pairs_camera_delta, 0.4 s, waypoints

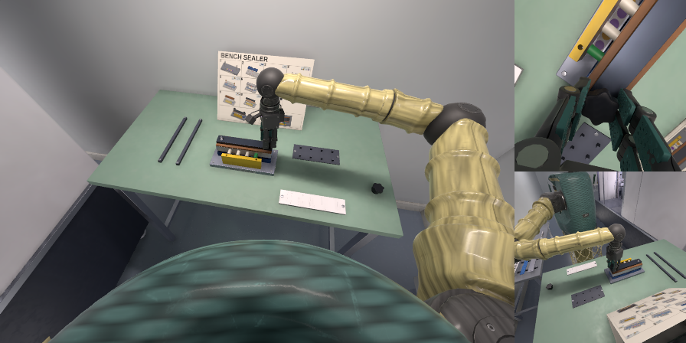R 42 -120 800, 1 60 80, -16 -79 59, 36. Base. Head -3 54. Camera 696, 0 -59 -81

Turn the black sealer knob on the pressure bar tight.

position x=+0 y=+1 z=+0 rotation rx=+0.0 ry=+27.4 rz=+37.7 grip=-4 | base forward=+0 left=+0 turn_left=+0.0
